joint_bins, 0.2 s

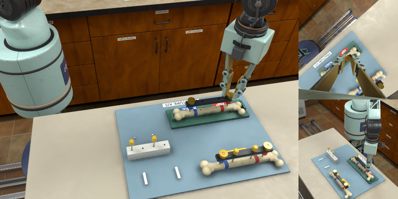R joints 32 42 93 0 45 106, 736 -434 114, -1 0 -100, 68 -73 0, 24. Torso joints 221. Base. Camera 330 -1070 775, 13 69 -71, 98 -18 1

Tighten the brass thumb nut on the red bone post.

128 128 128 128 128 190 23 128 128 128 128
